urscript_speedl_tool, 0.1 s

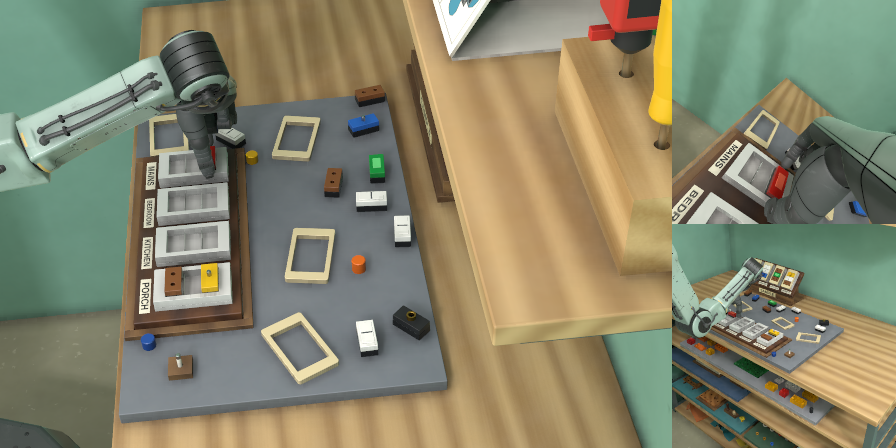R -236 998 1247, 2 100 0, -8 1 100, 31, tips 19 21 149, 20 90 150, 8 53 77, -13 51 69. Camera 1071, -3 68 73, 100 5 0

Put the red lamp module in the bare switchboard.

speedl(in_tool([-0.001, 0.000, -0.035, 0.00, 0.00, 0.00]), a=5)
rq_move(189)
set_thumb([0.000, 0.000, 0.000])
set_index([0.000, 0.000, 0.000])
set_middle([0.000, -0.005, 0.019])
set_ring([0.000, -0.006, 0.021])
